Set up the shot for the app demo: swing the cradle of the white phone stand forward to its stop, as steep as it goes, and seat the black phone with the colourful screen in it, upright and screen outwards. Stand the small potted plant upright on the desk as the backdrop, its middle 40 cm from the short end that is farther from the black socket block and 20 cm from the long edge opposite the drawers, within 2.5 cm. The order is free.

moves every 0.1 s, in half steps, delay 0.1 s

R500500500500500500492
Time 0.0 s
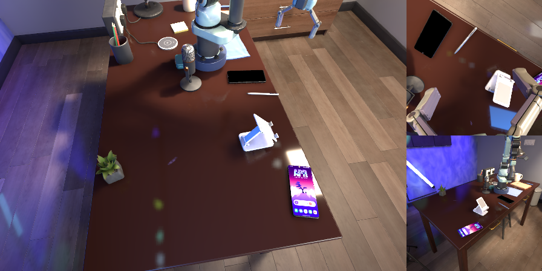C557 R568600401500600500580500440092e520531446

R491504494500498500500
R477510487498494501500
R451522472498488504500
R422536457496480508500
R398548442494474509500
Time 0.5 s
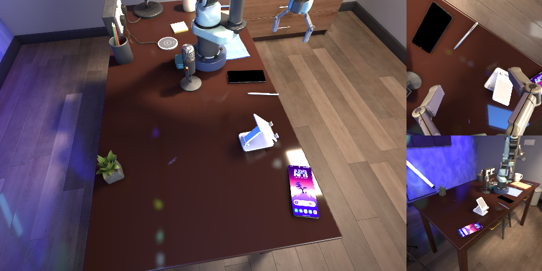C557 R561603397498600499584501445084e519531445

R383554433494470509500
R375558429496468511500
R372558429495466514500
R374558430495458516500
R375556432494446522500
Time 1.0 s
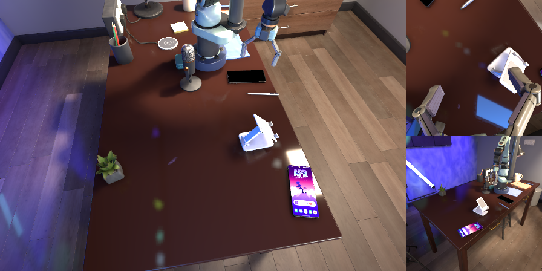C557 R536615383491599494594507466084e517532440

R378556432496432528500
R378556432498420534500
R379554431500412540500
R381554433504410545500
R381554433508410547500e526540442
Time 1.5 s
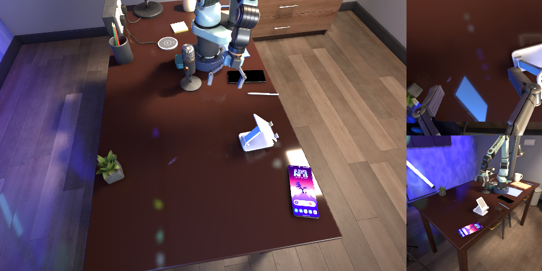C557 R509628368472594483591532525084e520537430

R382554432512410549500
R382552432515412552500
R382552432519414554500
R382554432523418556500
R382554432524420557500
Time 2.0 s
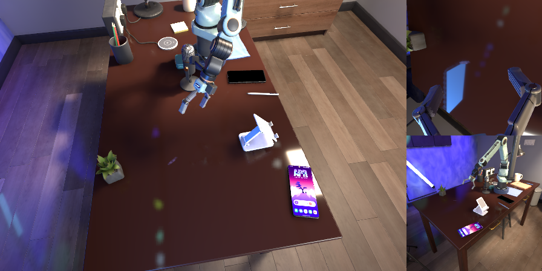C557 R484639354453583471544550575084e524549416

R383554433528422559500
R383554433532424561500
R385554432536428563500
R385554432537432565500
R389552434538436566500
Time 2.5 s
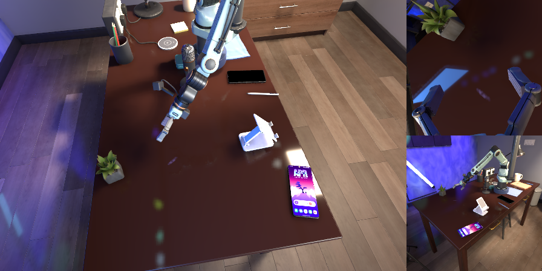C557 R461649342438569462485537592084e523569401

R391552437540442565500
R407544445537452558500
R430536458528464544500
R458522472519476528500
R481512485
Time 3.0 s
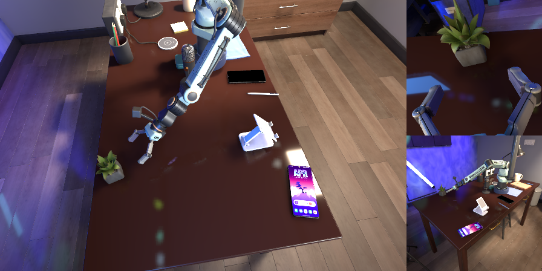C557 R443657331429554455447501585084e518590393

hold
hold
hold
R495506496498502501500
R487514490500506500500
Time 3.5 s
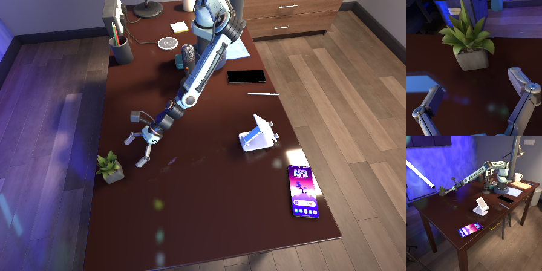C557 R442658331428553455447500585084e517592392

R474528479500510500500
R462538471500514500500
R452544464500516500500
R446542463500516500500
R447534467
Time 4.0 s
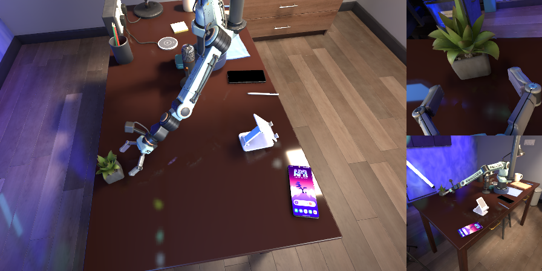C557 R433666324424553463456499590084e507604391

R451522472499506498500
R461512479
R472506486
hold
hold
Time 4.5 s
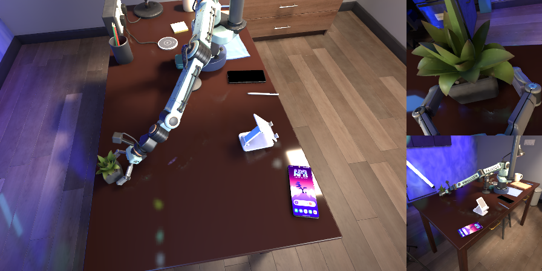C557 R427668321424553464457500590084e495613393

hold
R500502500500500500460
R500502500500500500460
R500500500500500500460
R500500500500500500460
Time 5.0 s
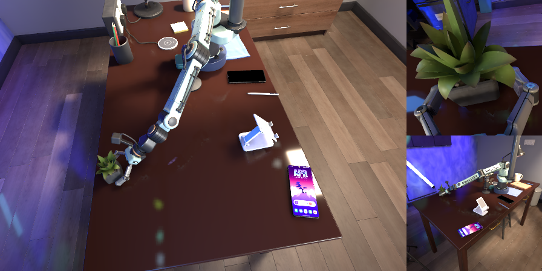C557 R427668321424553464457500590067e495613393

hold
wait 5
R501494502
R506486505500502500500
R518476517500510500500
R533468530502520499500
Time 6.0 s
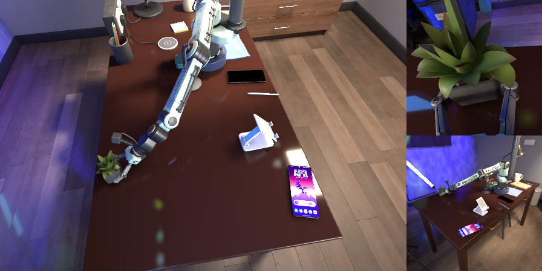C557 R428667322423553465458500591054e497611392

R552474551500534497500
R565482566502546496500
R576492576502554496500
R581498579502558499500
R583500582500560500500
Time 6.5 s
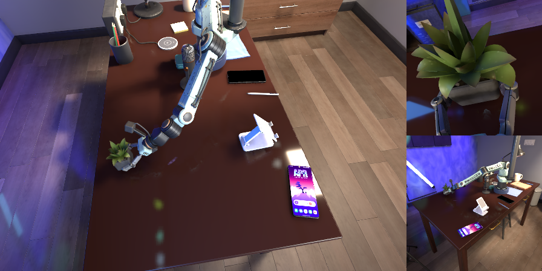C557 R439664333418556486483500599054e511603391

R582500581500560503500
R577502577501558504500
R568508566501550504500
R551516549501538504500
R533522533501524504500
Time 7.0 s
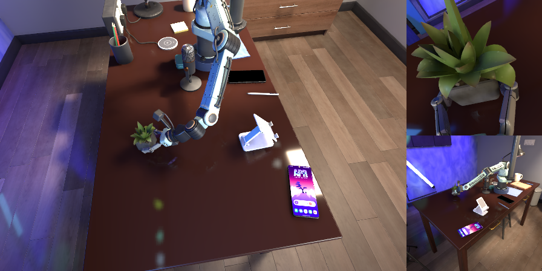C557 R455665348418554519522500597054e519605392

R516522518501514502500
R508518507
hold
R500506500500500500526
hold
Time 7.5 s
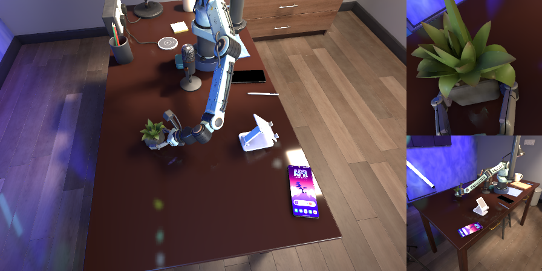C557 R458668351419553526530500595054e519609393

hold
hold
hold
hold
hold
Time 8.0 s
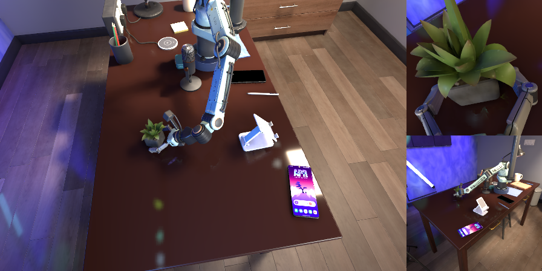C557 R458669351419553525530500595080e519609393

hold
R510494497
R527486492500500500503
R551468484
R570450479499500498500
R584436481490502493500
R586432487479506486460
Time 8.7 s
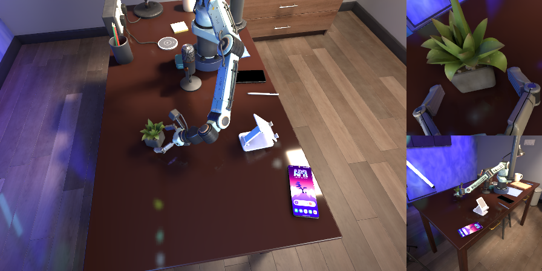C557 R468662348420554525530501595083e524605394

R582442498464514472460
R576456510452518461460
R573468517446524453465
R576472520444528450500
R576472520446530446500
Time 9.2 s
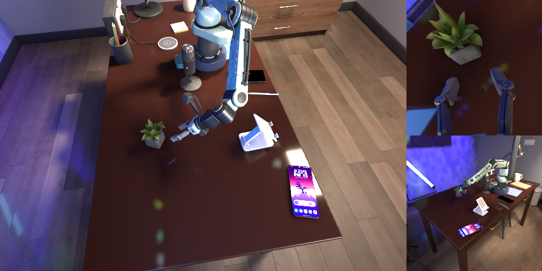C557 R482653349437576514543519588039e524576398

R576472520448534442500
R576472520451536439500
R576472520455538438500
R576472520460538435500
R573472520466540433500
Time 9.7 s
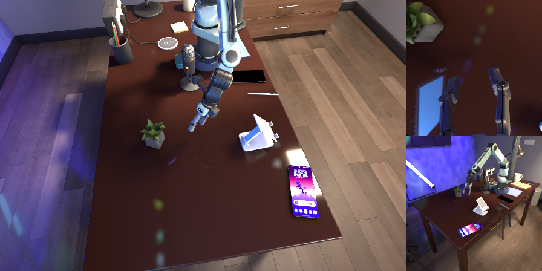C557 R499647354478597491575522563040e508553408

R573472520471540429500
R571472521475540428500
R571472521480540427500
R571472521483538425500
R573472522489536423500e433494524
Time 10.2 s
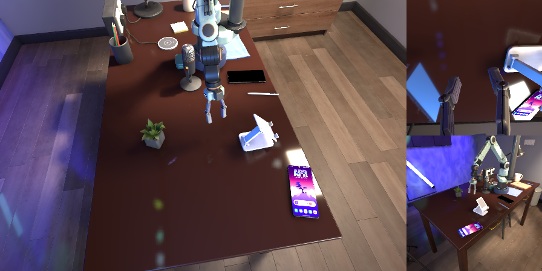C557 R513642357518595474592493539040e494545418

R571472521493534422500
R569474521498532421500
R565476519501528426500
R552480515501522439500
R539484511502514456500
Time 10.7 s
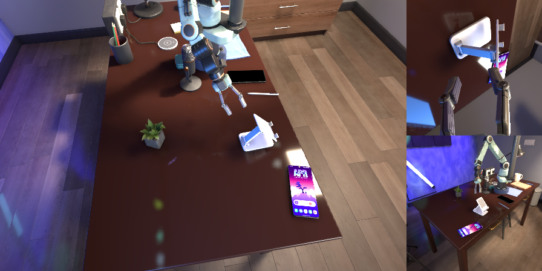C557 R527636362557573462582446519040e482547419

R519490505501508474500
R510496503
hold
hold
hold
